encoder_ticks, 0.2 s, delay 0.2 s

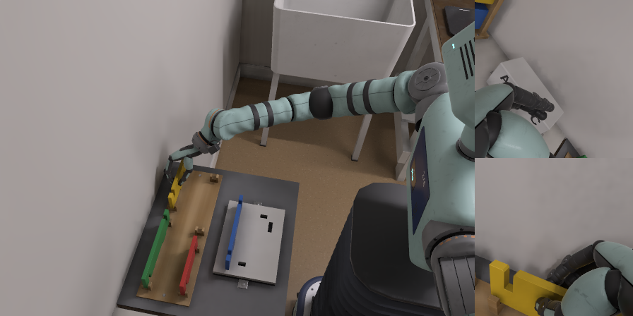R joints 54 28 -38 65 71 -48 50, 649 -73 56, -2 59 -81, 100 4 0, 5, tips 14 34 102, 18 51 103, 4 51 102. L joints -21 49 36 135 82 -55 120, 399 383 264, 65 -74 -15, -63 -64 44, 81, tips 13 10 103, 18 -89 104, 3 -89 105. Torso joints 242. Base. Camera 375 611 1032, 11 -63 -77, -98 -21 4
2657,2367,1614,2787,2852,1504,2617,5,14,34,102,18,51,103,4,51,102,1807,2608,2461,3588,2981,1421,3412,81,13,10,103,18,-89,104,3,-89,105,242,0,0,2048

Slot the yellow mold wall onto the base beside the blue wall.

2660,2373,1615,2799,2852,1494,2631,0,16,45,97,18,46,101,3,45,99,1807,2608,2462,3589,2981,1421,3412,81,13,10,103,18,-89,104,3,-89,105,242,0,0,2048
